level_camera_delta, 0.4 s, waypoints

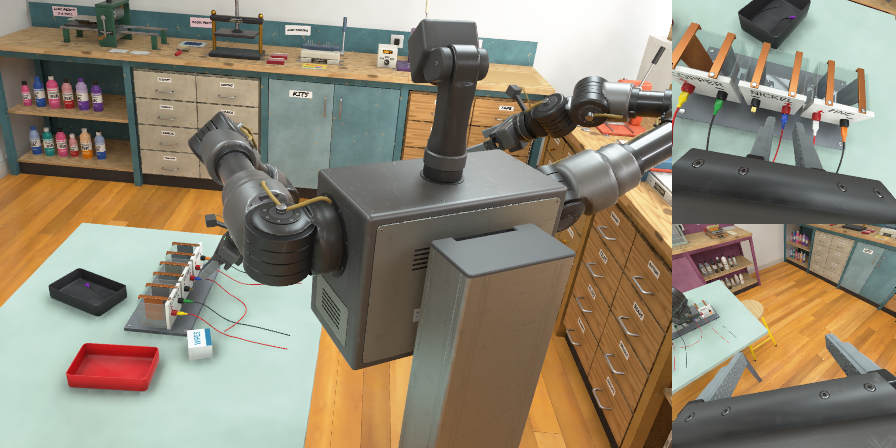R 372 475 1365, -61 55 58, 59 -18 79, 110. L -270 812 1253, -64 77 4, 6 0 100, 26. Base. Camera 880, 3 47 88, 100 -6 0

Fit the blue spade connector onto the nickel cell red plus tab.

R500500500 L533440499499500500516 B500500500
